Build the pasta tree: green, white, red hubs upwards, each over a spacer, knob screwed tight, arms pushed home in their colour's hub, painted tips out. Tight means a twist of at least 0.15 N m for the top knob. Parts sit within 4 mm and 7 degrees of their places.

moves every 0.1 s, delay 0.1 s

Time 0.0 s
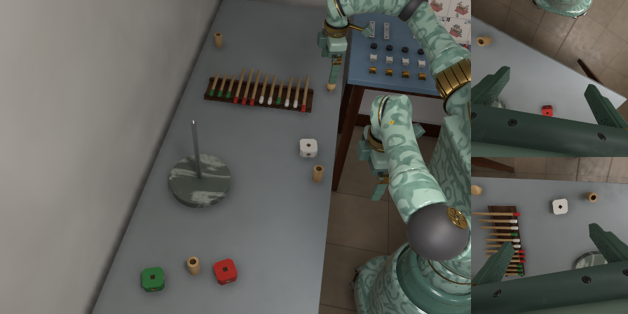C551 R566732519500600500505500400110e626699551 L576731417499600500506500400110e579671345

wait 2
L501499501502500500500
L500499503504500499500
R501499499 L500499505506500498500
L499499507508499497500
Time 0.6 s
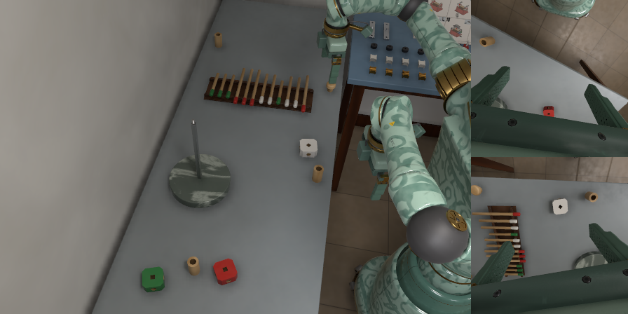C551 R566732519500600500505500400110e626699551 L576730418500600503506503400110e579672344

L499498509511499497500
L498497510514499497500
L496495510516498496500
L493493511518497496500e495529480
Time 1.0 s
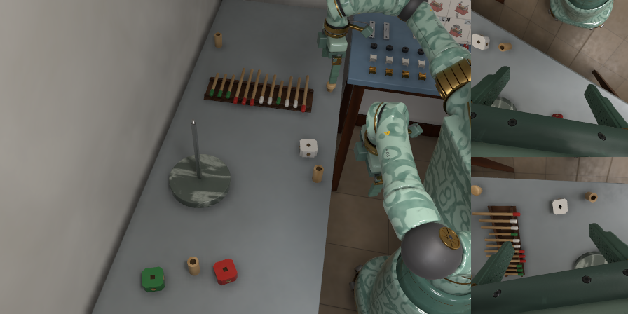C551 R566732519500600500505500400110e626699551 L575730422504598519508519402110e577678339

L490491510520496497500
L487489508522495497500
L483486505523493497500
L478485501524491498500e505539473
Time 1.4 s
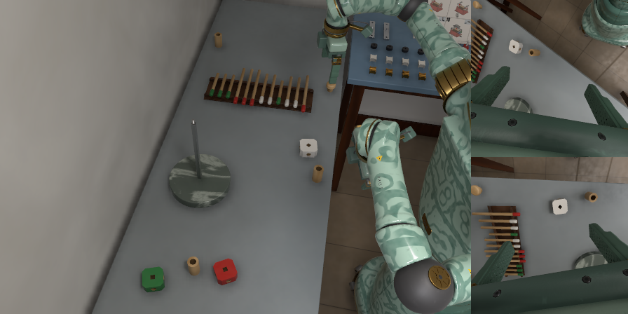C551 R566732519500600500505500400110e626699551 L571726426508587548515546413110e576691329

L472484495525490500500e509543471
L467484488526488501500e515543468
L463484480525485503500e520542468
L459486470524483505500e525541468
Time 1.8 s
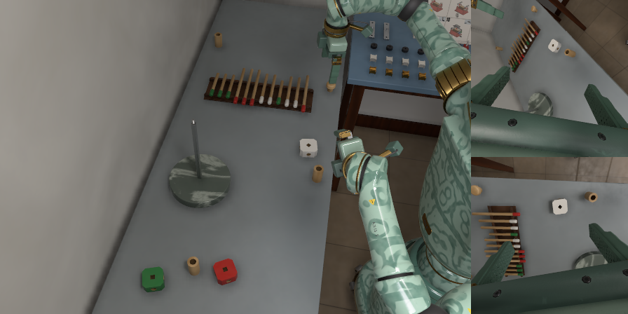C551 R566732519500600500505500400110e626699551 L559719424499563578527575440110e580708316

L457488460523481507500e531539467
L457491449520479509500e537535468
L460494439517478511500e542530469
L465497431514477514500e547525469
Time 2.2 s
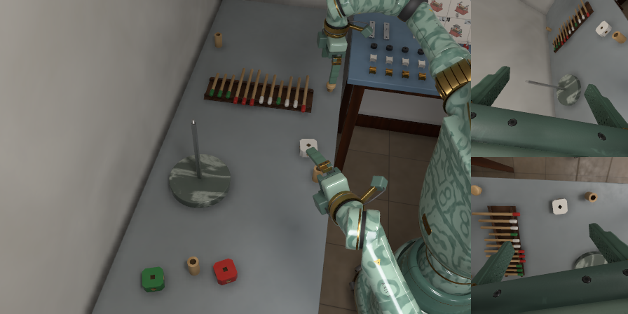C551 R566732519500600500505500400110e626699551 L540714407470532590530592477110e593725302

L470498425509476516500e549518471
L479498423505476517500e551510473
L489496423500477519500e552501475
L498493427495480521500e550493478
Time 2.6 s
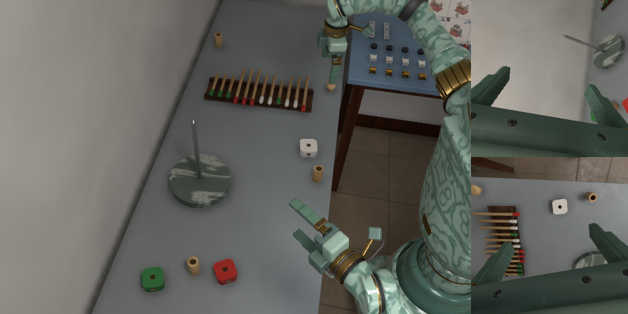C551 R566732519500600500505500400110e626699551 L526713374435508576511599499110e615733289

L505489434490482523500
L510485442482484526500
L512480451470487530500
L510475459457488534500
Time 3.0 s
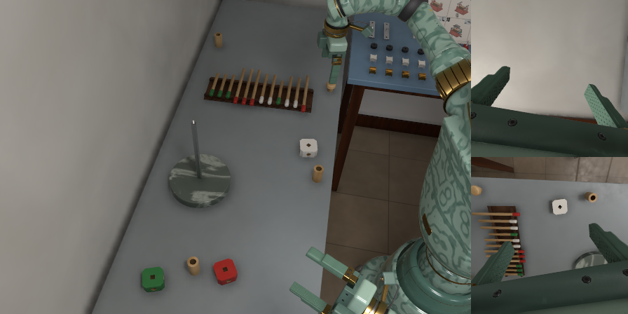C551 R566732519500600500505500400110e626699551 L528708344417491556477596482110e636726279

L507473468447488537500
L503474478443490537500e511463497
L500475488443492535500e503461498
L498477496444494534500e499465501
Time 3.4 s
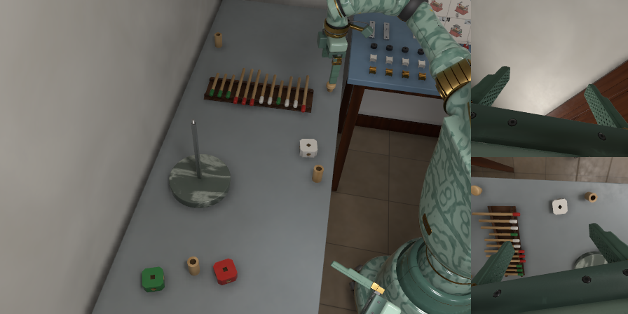C551 R566732519500600500505500400110e626699551 L531697330416485552446533423110e645708276

L497480502445496534500e495469503
L496481507447498533500e493471504
L496483513450500532500e488473506
L495487518452502532500e486474507
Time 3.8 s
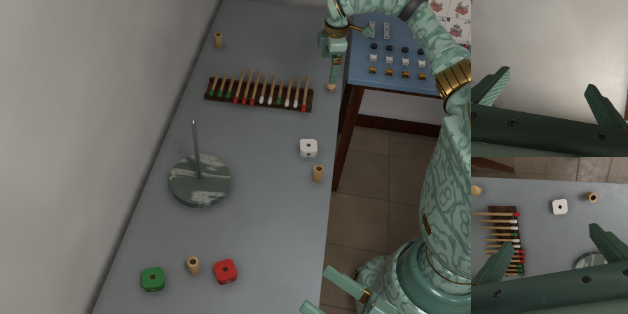C551 R566732519500600500505500400110e626699551 L530688331420488559459438432110e643693278

L495490522454504531500
L495492525456506531500
L496495527459508531500
L496498528463509529500e480483510
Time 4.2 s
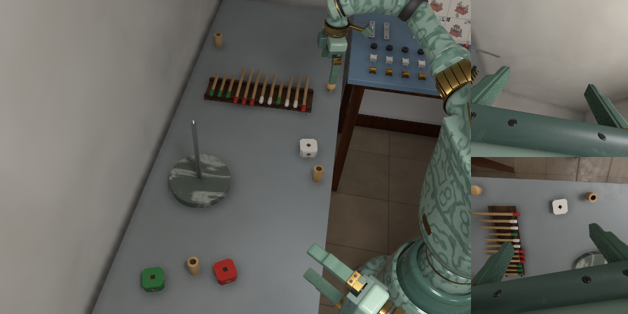C551 R566732519500600500505500400110e626699551 L527683341428497570500400496110e636682281

L497500529466510528500e481483511
L498501529469512527500e480487511
L498503529472512526500e481490510
L499504527475512524500
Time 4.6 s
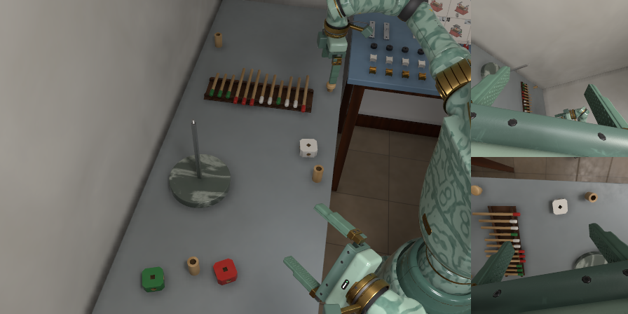C551 R566732519500600500505500400110e625699551 L526683354439508579545421542110e627676286

L500504525478512522500
L500505524481512521500
L500506522484511519500
L501506520486510517500
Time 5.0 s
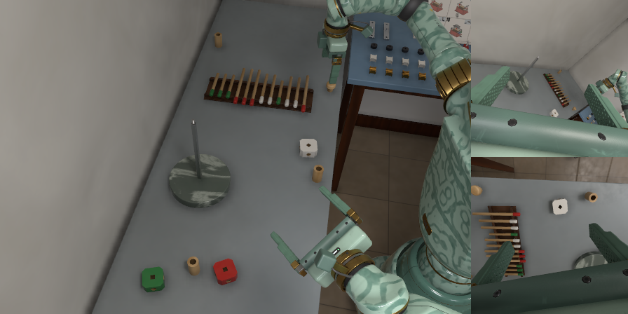C551 R566732519500600500505500400110e626699551 L525685366450517585576461552110e619673290

L501504517488509514500
L501504515490508512500
L501504512493507510500
L502503509495505508500
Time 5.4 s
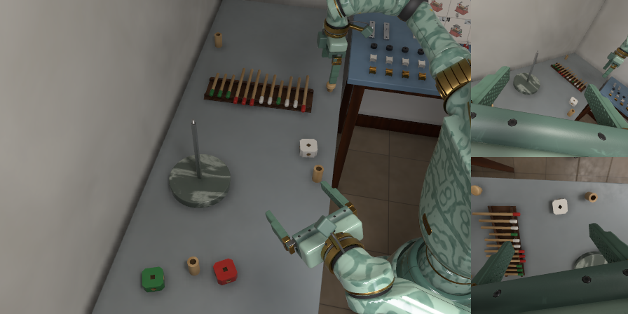C551 R566732519500600500505500400110e626699551 L525687374458524588589490545110e614672293

L501501506496503506500
L501500504498502503500
L501500502499501501500
hold
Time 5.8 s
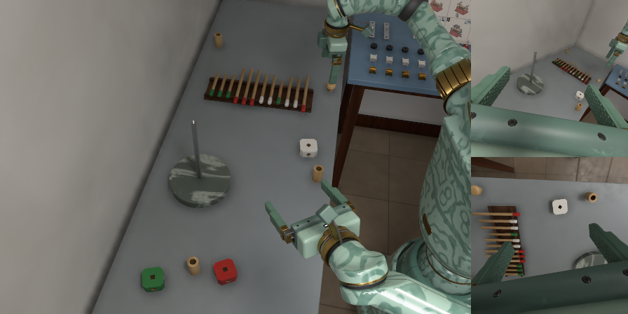C551 R566732519500600500505500400110e626699551 L526689377461525589592500540110e611672295

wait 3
L501499499
hold
L501499500
hold
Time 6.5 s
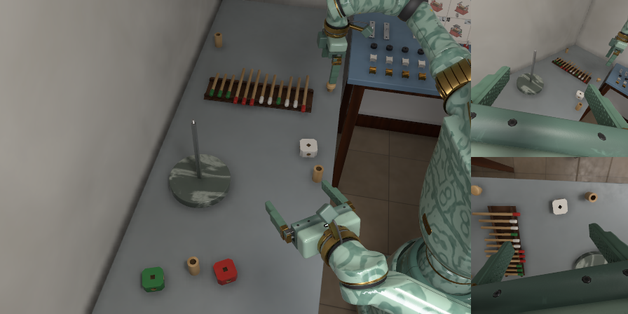C551 R566732519500600500505500400110e626699551 L526689377461526589592501540110e612672295

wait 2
L501500499
L502500496500500499500
L503500491499499498500
L505501485498498498500
L508502480497497497500
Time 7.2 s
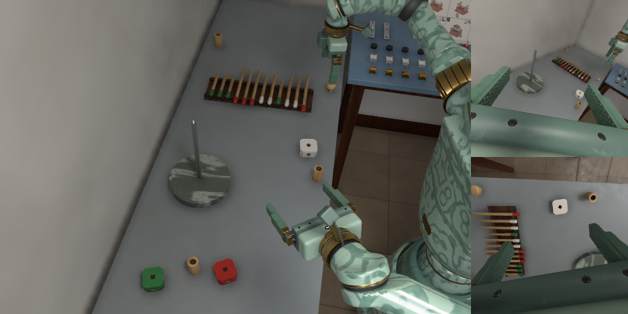C551 R566732519500600500505500400110e626699551 L526689375461527588591500541110e613672294

L510503475497497495500
L512504471497496493500
L515506468497495492500
L518508465497494491500
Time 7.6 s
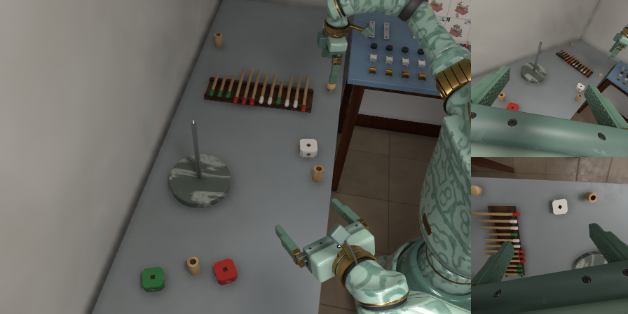C551 R566732519500600500505500400110e626699551 L530690364459533585589495546110e621671291

L520511462498494490500
L522514461499493488500e528512487
L525518462499493486500
L527522465500493484500
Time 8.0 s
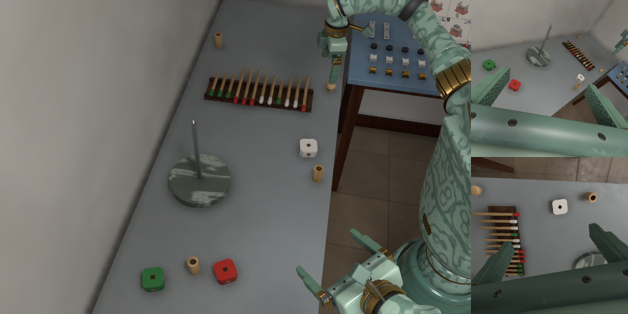C551 R566732519500600500505500400110e626699551 L539695347456542579582483555110e633674285

L528525469501493483500e526520489
L529529473501493482500e523526489
L528533479502493480500e519530490
L527536487502494479500e513531492
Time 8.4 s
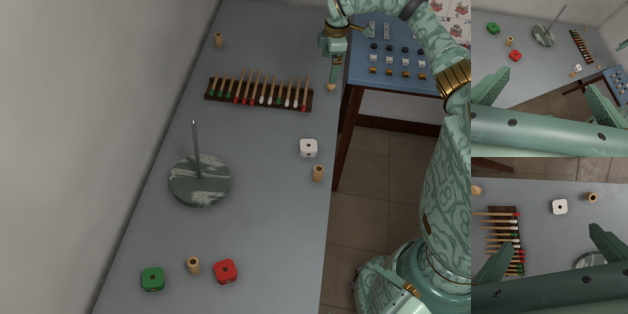C551 R566732519500600500505500400110e626699551 L551706333459551575568463563110e645683280

L525538494501496479500e506530494
L523538501500497478500e500532495
L520537508499498478500e492534496
L517535513497499479500
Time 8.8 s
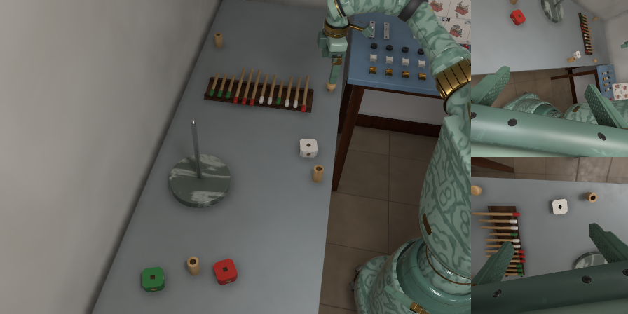C551 R566732519500600500505500400110e626699551 L562723329471560574548442566110e649698277

L514532517495500480500e482531499
L511529519492500481500e477525501
L508525520489500484500e471519504
L506521520488500486500e471516505
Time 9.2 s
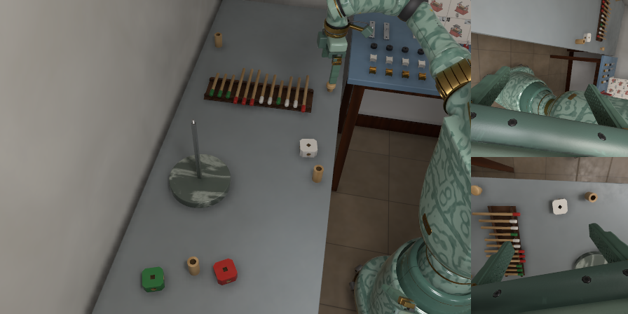C551 R566732519500600500505500400110e626699551 L568737336490572569527435571110e641710277

L503518518486499487500e467510507
L501514516484498490500e467503508
L500510513482497493500e469497508
L499507510482496495500e472494508
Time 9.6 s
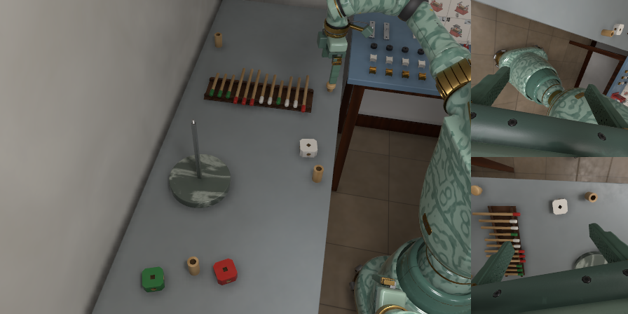C551 R566732519500600500505500400110e626699551 L569746344504585552514448584110e627715280

L497504507482496497500e473491509
L497502504483495499500e476490509
L496500502484495500500e478488509
L495499501485495502500e481487509
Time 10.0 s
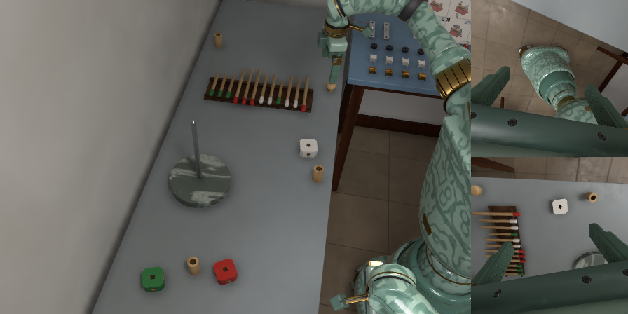C551 R566732519500600500505500400110e626699551 L568748348506596527505472596110e615711284

L495497500487495503500e485486508
L496497499489495503500e488487507
L497497498491496502500e491491505
L498497498493497502500
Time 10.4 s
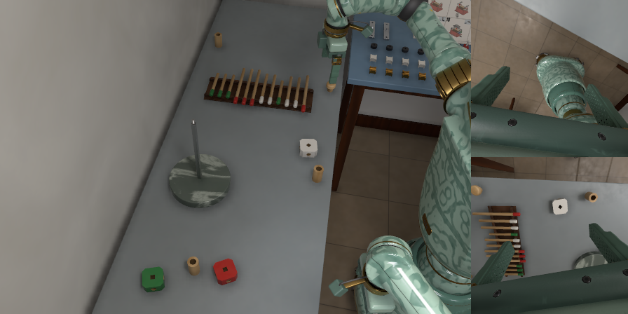C551 R566732519500600500505500400110e626699551 L566748348502600507497493600110e608706287

L499498499496498502500
L500499500498499501500
L500499500
hold
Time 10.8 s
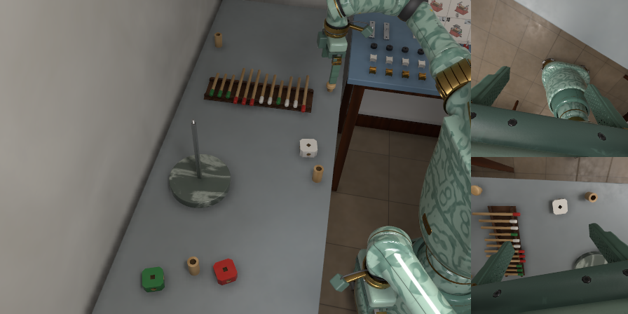C551 R566732519500600500505500400110e626699551 L565747347499600500494500600110e606704289

hold
hold
R500500500
R498501500500500501500
R494502500499499502500
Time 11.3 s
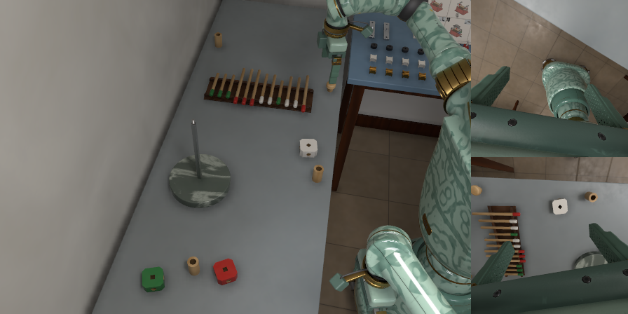C551 R565732519500600500505500400110e626699551 L565747347499600500494500600110e606704289

R490503501499499503500
R486504501499499505500
R481505501498498507500
R476507503498496509500
